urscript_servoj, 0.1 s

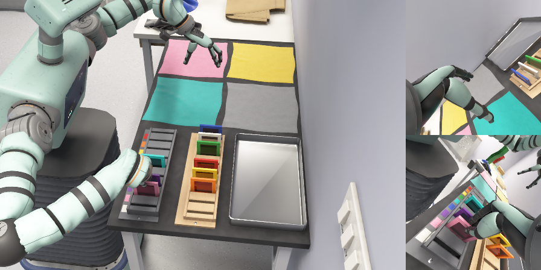R joints 37 90 -15 130 139 -73 -23, 385 -223 85, 1 4 -100, 3 100 4, 1, tips 12 32 104, 17 45 105, 3 46 105. L joints 109 69 -57 122 117 -116 116, 500 136 233, 0 0 -100, -100 0 0, 81, tips 13 10 103, 18 -89 104, 3 -90 105. Torso joints 137. Base. Camera 628 -935 973, -8 71 -70, 99 11 0
servoj([0.6409, 1.5752, -0.2602, 2.2747, 2.4197, -1.2763, -0.3990]) # right
rq_move(251) # right
set_thumb([0.012, 0.032, 0.104]) # right
set_index([0.017, 0.045, 0.105]) # right
set_middle([0.003, 0.046, 0.105]) # right
servoj([1.8951, 1.2061, -1.0014, 2.1354, 2.0462, -2.0278, 2.0200]) # left
rq_move(0) # left
set_thumb([0.013, 0.010, 0.103]) # left
set_index([0.018, -0.089, 0.104]) # left
set_middle([0.003, -0.090, 0.105]) # left
set_torso([0.137])
set_base([0.000, 0.000, 0.0000])

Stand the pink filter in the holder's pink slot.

servoj([0.6262, 1.5687, -0.2634, 2.2754, 2.4035, -1.2686, -0.4081]) # right
rq_move(253) # right
set_thumb([0.014, 0.047, 0.099]) # right
set_index([0.017, 0.034, 0.100]) # right
set_middle([0.004, 0.041, 0.103]) # right
set_base([0.000, 0.000, 0.0002])
